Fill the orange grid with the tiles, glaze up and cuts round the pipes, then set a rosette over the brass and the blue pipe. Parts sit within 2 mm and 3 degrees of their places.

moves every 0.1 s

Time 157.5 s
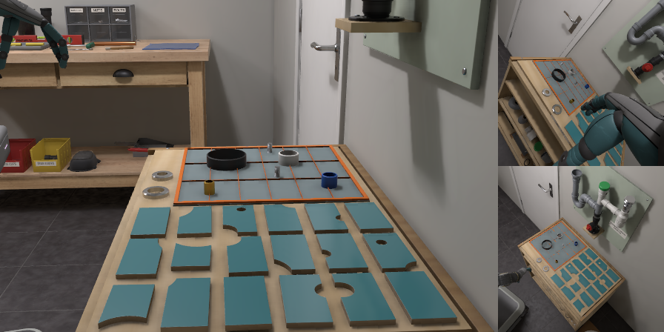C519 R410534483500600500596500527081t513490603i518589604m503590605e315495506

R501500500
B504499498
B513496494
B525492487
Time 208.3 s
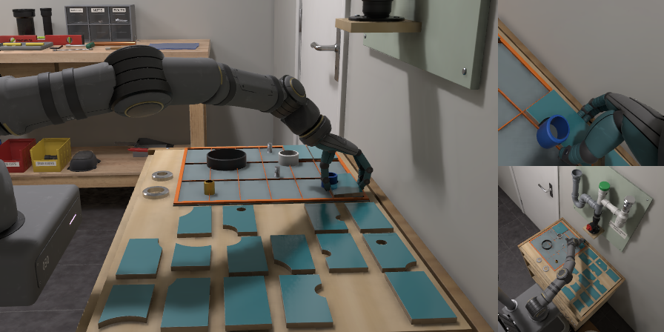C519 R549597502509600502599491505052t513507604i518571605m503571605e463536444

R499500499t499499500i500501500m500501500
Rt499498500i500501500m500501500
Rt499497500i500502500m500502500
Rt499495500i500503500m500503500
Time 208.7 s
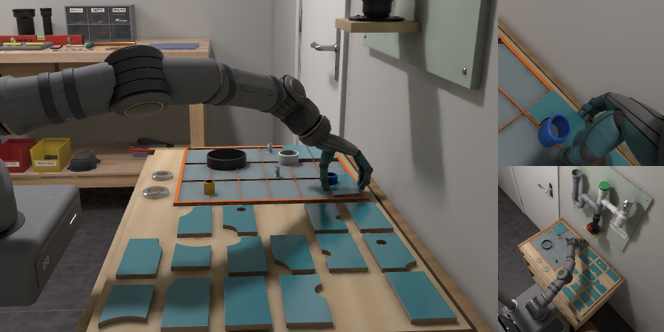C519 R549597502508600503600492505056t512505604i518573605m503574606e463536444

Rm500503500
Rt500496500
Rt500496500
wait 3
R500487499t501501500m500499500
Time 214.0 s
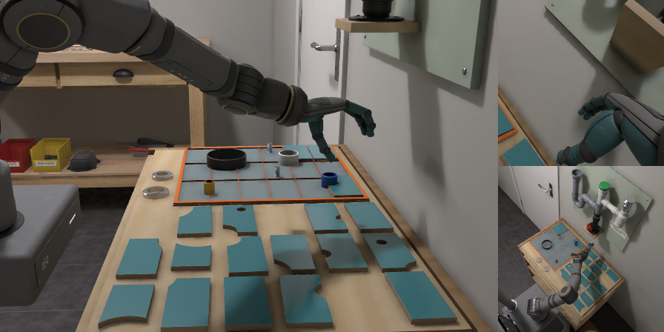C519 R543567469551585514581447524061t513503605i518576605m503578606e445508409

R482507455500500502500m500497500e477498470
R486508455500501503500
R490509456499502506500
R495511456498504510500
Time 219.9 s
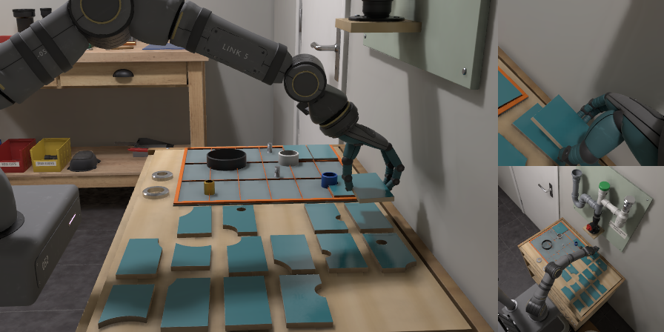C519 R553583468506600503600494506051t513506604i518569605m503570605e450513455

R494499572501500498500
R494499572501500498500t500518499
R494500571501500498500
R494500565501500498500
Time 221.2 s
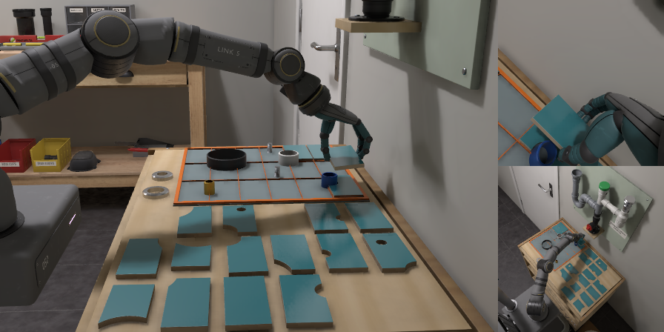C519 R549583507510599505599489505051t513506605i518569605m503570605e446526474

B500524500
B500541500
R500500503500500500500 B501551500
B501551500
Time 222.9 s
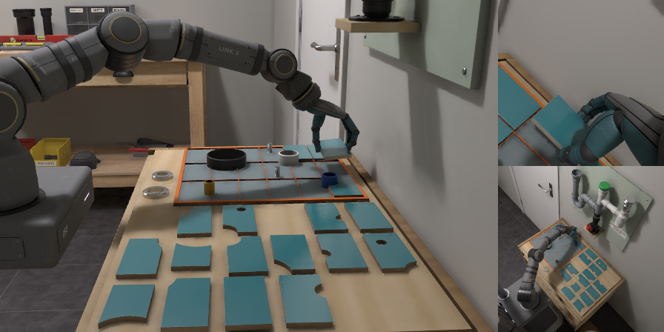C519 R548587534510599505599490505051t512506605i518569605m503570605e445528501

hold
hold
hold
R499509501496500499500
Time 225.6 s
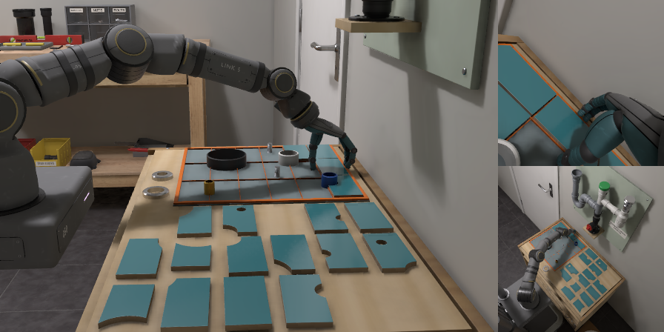C519 R547597535508600502599492506061t511500605i518574605m503575605e446533502

R500475497i500499500
R501466488t501507501i500496500m501498500
R502468474t501513500i500492500m501496499
R504477456500500501500t500499500i500502500m500501500
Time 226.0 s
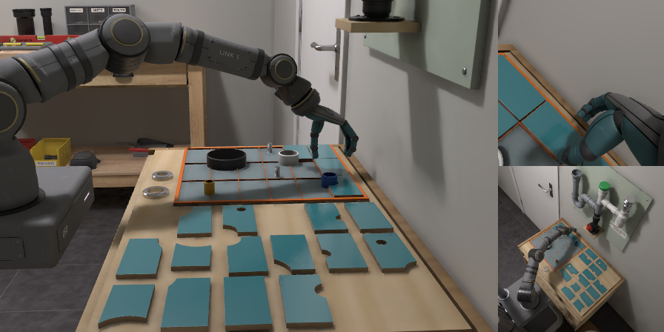C519 R547588532508600502599492506053t513506605i518570605m504573605e445527500

R505485442t500497499i500505500
R505493434500500502500
R505497430
R505499430
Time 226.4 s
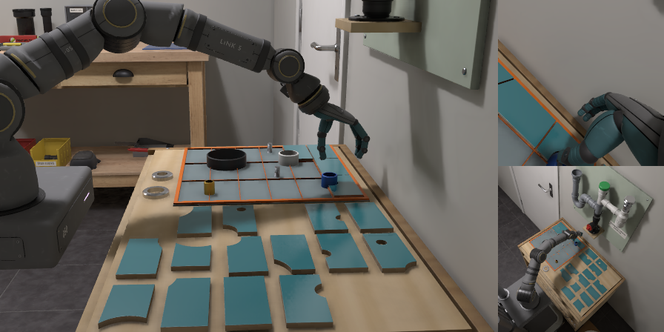C519 R549585512507600502600493506059t513503604i518575605m503575605e446518492

R506499430500500501500
R506499430500500502500
R506499430
R506500430499500502500
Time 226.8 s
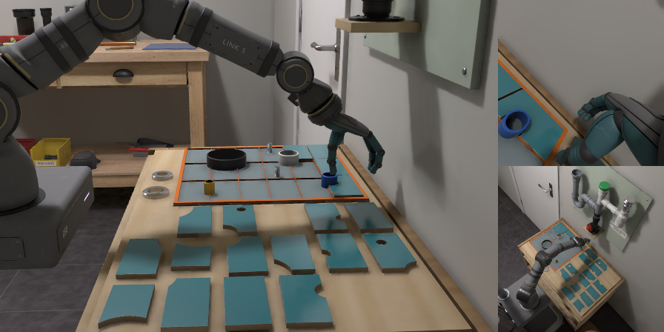C519 R551585489505600502600495506059t513503604i518575605m503575605e449513479

R506499430e508498465
R506500430
R505500430500500501500
R505502430500500502500
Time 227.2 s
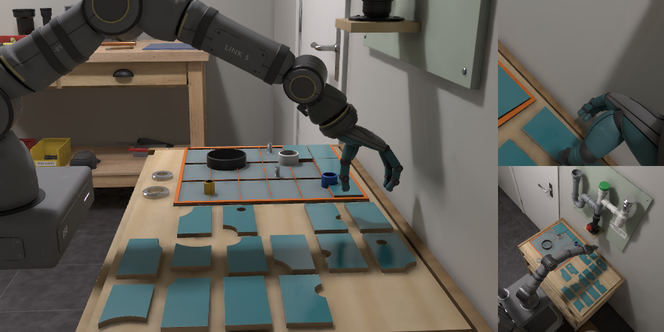C519 R553585466504600501600496506059t513503604i518575605m503575605e452512467

R505506431
R505513437
R505518445500500501500
R504519458
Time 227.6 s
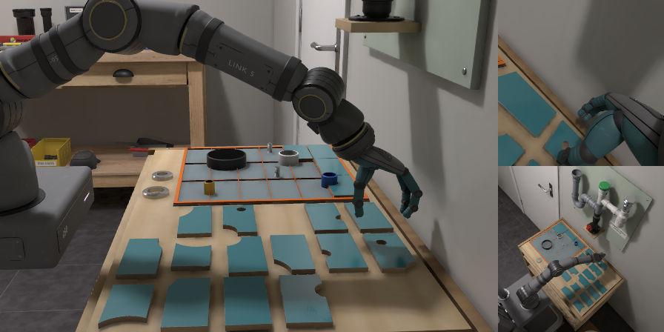C519 R555588445502600501600498507059t513503604i518575605m503575605e455518455

R503516470499500501500
R501510482
R500505492
hold
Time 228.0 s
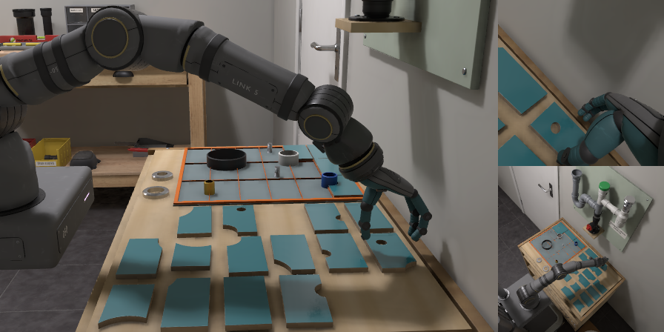C519 R556592437501600500600499507059t513503604i518575605m503575605e457522451

hold
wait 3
R500500501
hold
hold
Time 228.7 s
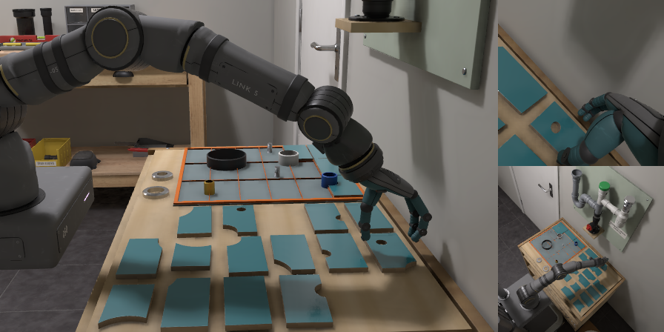C519 R556592437501600500600499507059t513503604i518575605m503575605e457522451

hold
R500505498
R501510497
R501513497
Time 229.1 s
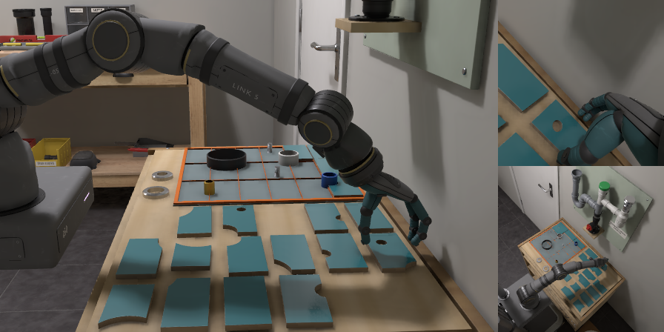C519 R556595437501600500600499507059t513503604i518575605m503575605e458523451

R501512499
R501510500
R500508500t500504500i500498500m500497500
R500505500t500506500i500496500m500495500
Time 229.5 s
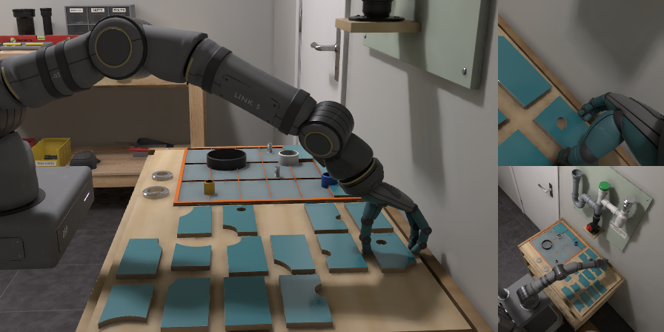C519 R557598437501600500600499507057t513505604i518574605m503574605e458525450

R500503500i500495500m500495500
Rt499500500i500496500m500495500
Rt500504500i500499500m500499500
Rt500511500i500495500m500498500
Rt501518499i500492500m500496499
Rt501519498i500490499m500495499
Rm500494499
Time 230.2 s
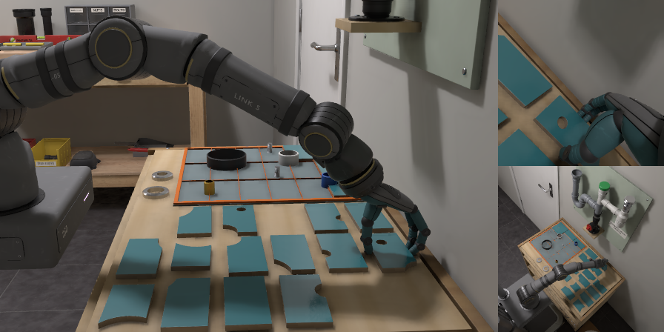C519 R556598437501600500600499507051t513507604i518571605m503571605e459525450

R500497499t501518498i499490499
R500490499m500494499
R498478506
R495464517
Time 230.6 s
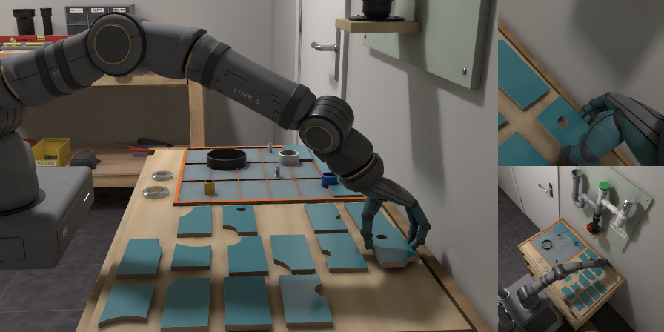C519 R556594437501600500600499507051t513508604i517571605m503571605e458524451

R490461533501500499500
R485469548501501498500
R481482559
R479492565501500498500
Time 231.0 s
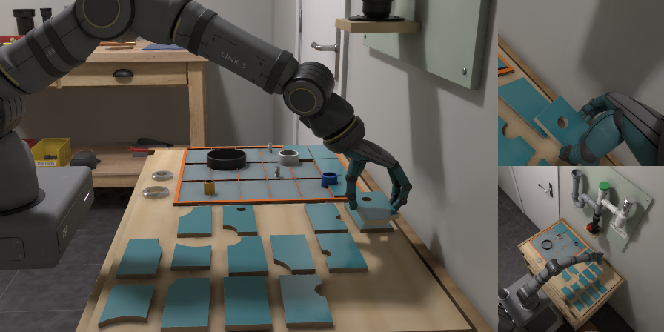C519 R551585453503600501600497506051t513508604i517571605m503571605e452512458

R479497566501500498500
R479499566501500497500
R479499566
R479499565501500498500
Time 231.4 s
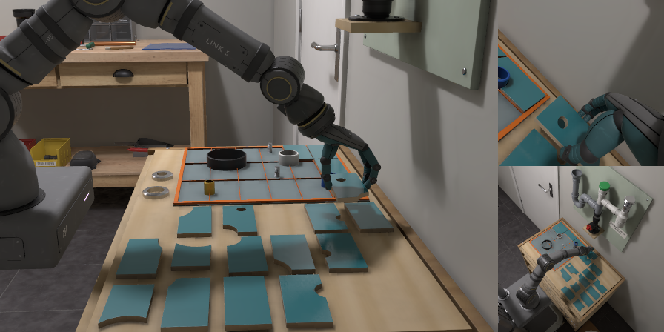C519 R544585475506600502600494506051t513508604i517571605m503571605e446505469

R479499565501500498500
R479500565501500498500
R479499565501500498500
R480499565501500498500
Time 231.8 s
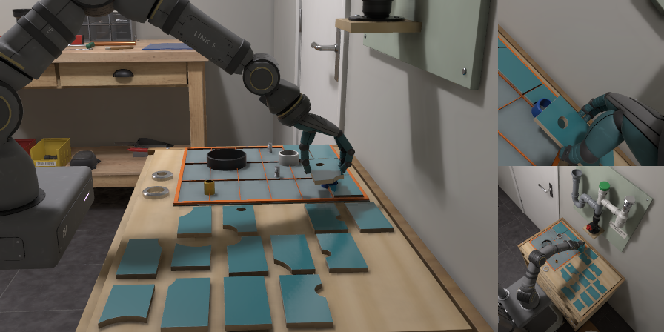C519 R537585496508600503599491506051t513508604i517571605m503571605e440503482

R480499565501500498500e476507546
R480499566501500498500
R479499566500500497500
R479499566501500497500
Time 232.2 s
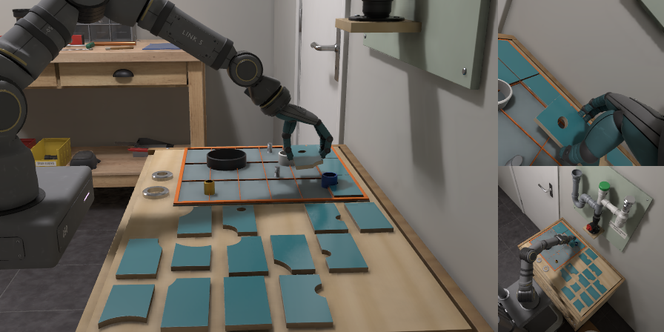C519 R530585518511599504599489505051t513508604i517571605m503571605e431506497

R479499565
R479499565501500498500
R479500565501500497500
R479501566
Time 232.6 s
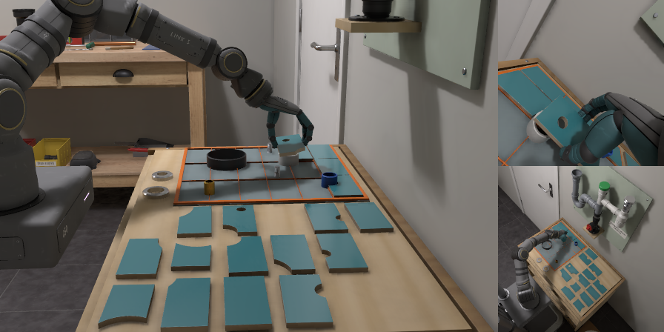C519 R523585540514599505599486505051t513508604i517571605m503571605e423513509

R480503562501500497500
R482504556
R486505545501500498500
R489505533501500498500
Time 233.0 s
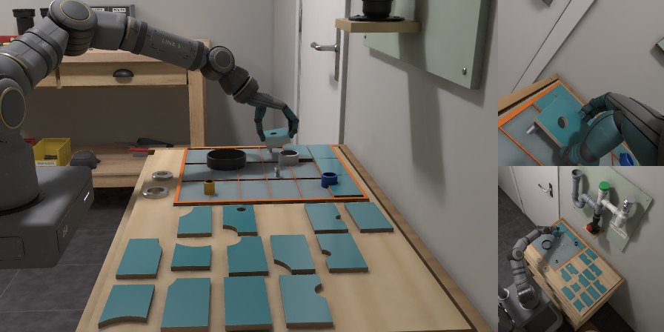C519 R517586558516599505599484505051t513508604i517571605m503571605e417522517

R493504521
hold
R499500504
hold
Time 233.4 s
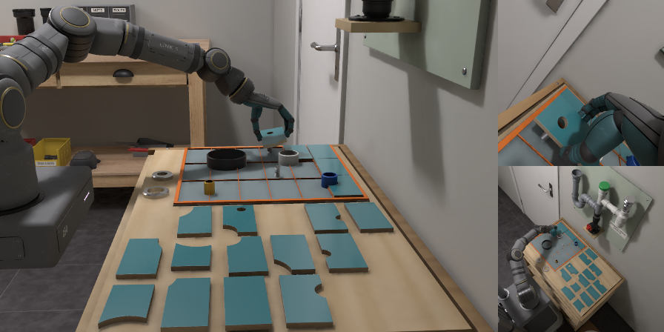C519 R516587562517598506598483505051t513508604i517571605m503571605e416526519

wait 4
R501499498
hold
hold
hold
R499502499
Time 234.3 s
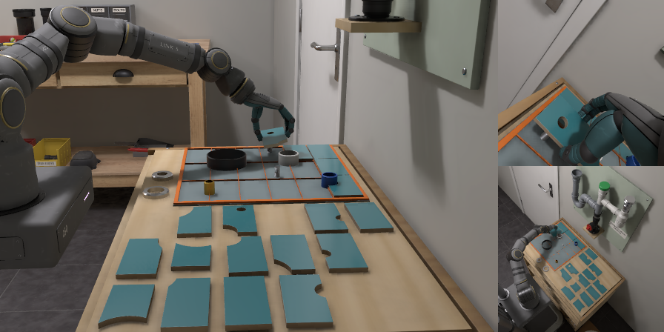C519 R516587562517598506598483505051t513508604i517571605m503571605e416526518

R499506500499499500500
R499513500
R500517500
R500518500
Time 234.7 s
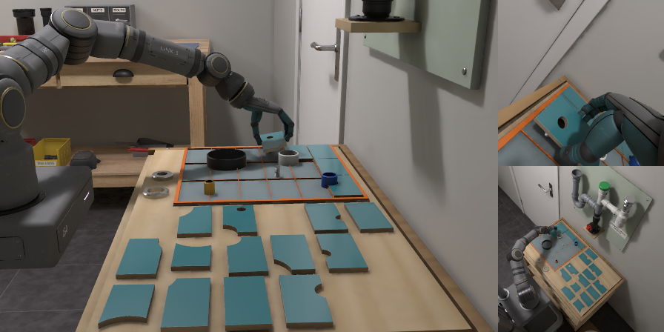C519 R516591562517598505598483506051t513508604i517571605m503571605e416527519

R500515500
R500511499t500518498i501490499
R500507499
R500503498
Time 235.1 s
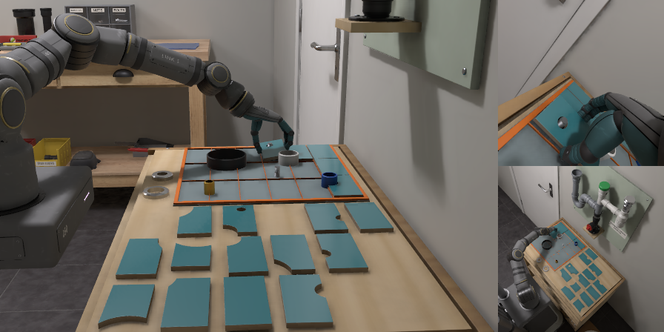C519 R516595562517598505598483506051t512508604i518571605m503571605e416530520

R500502497
R500502498498500500500
R500502499495500501500
R499502499495500502500
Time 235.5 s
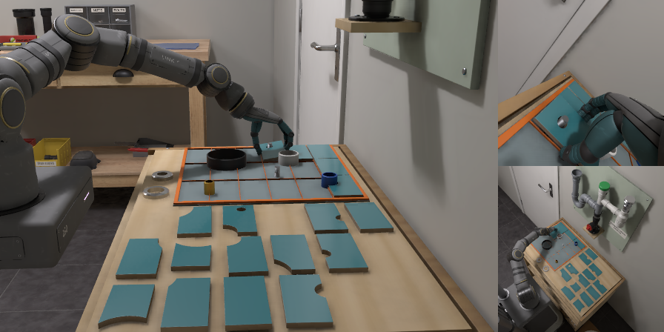C519 R516596562517598503598483506051t513508604i519571605m503572605e417530520

R498502499497500502500t500513499i499492500m500495500
R498501499499500502500t500504500i500497500m500498500
Rt500499500i500501500m500501500
Rt500498500
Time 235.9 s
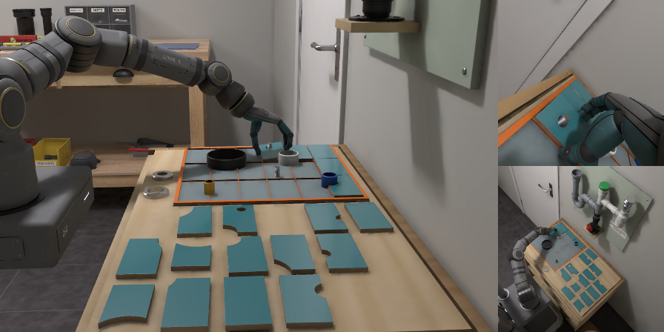C519 R515596562515599501599485506053t513508604i519573605m503573605e417531520

Rt500497500i500501500m500501500
Rt499496500i500501500m500502500
Rt499495500i500503500m500503500
Rt499494500
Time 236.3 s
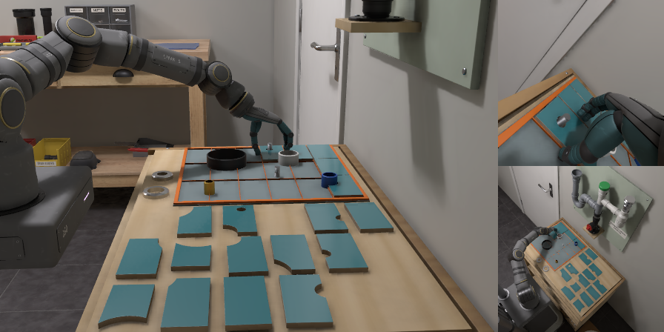C519 R515596562514599500599486506058t513506605i519576605m503576605e417531520

Rm500501500
Rt499495500
Rt500495500m500499500
Rt500495499
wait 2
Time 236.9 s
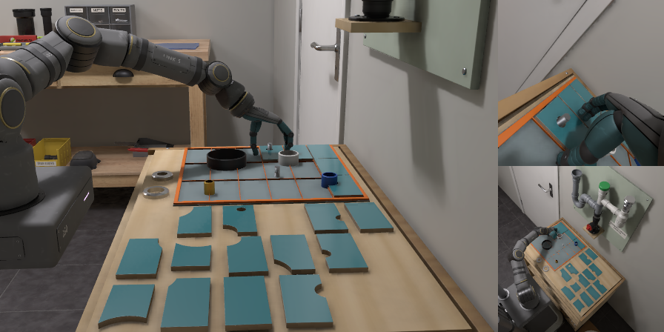C519 R515596562514599500599486506063t513501604i519577605m503576605e417531520

hold
R500488499t500498500i500499500
R500476497t500499500
R501467486t500501500
R501469472t500503500
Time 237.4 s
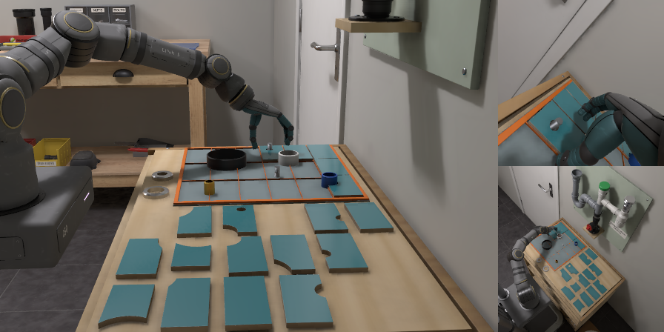C519 R515591561515599501599485507063t513500604i519576605m503576605e416527519

R502478453500500501500i499500500
R502487440500500502500e495462481
R502494430
R501498427500501502500
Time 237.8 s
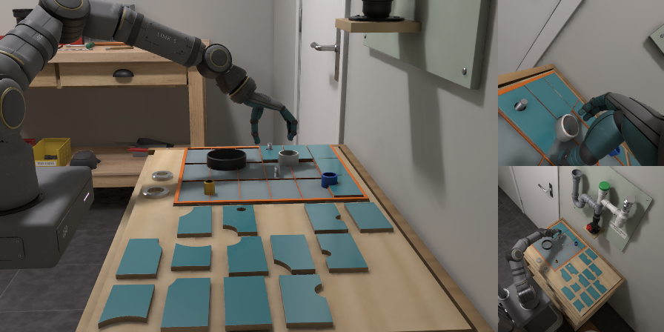C519 R516585544513599501599487507061t513502604i518576605m503576605e415514513

R501499426500501502500
R502500426
R502500426499500502500
R502500427499500502500
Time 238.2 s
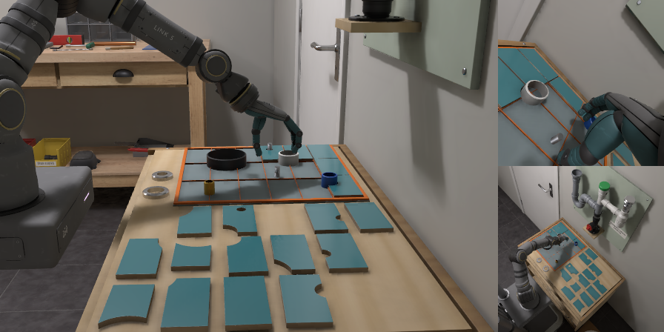C519 R517585520512599501599488506061t513502604i518576605m503576605e419502501

R502499427
R502499426500501502500
R502499426500501502500
R502500426500501503500
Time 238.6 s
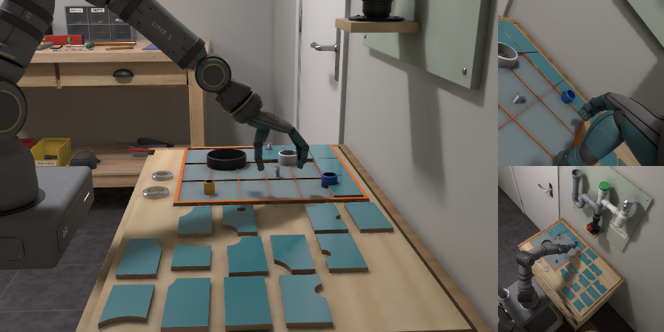C519 R517585496510600500599490505061t513502604i518576605m503576605e424494484

R502500426
R503499426500500502500
R503498425
R502498425500501502500
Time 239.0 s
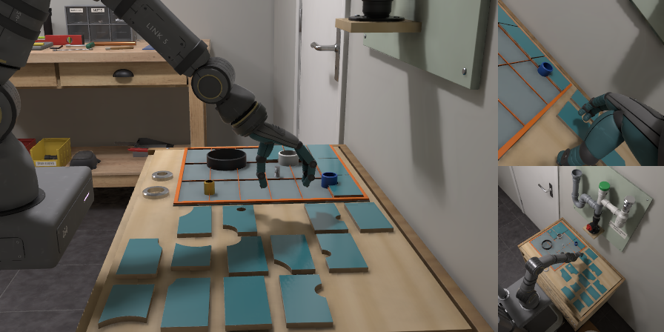C519 R518585472507600500600493506061t513502604i518576605m503576605e428491465

R502499425
R502499425500501502500
R502499425
R502499425501501502500
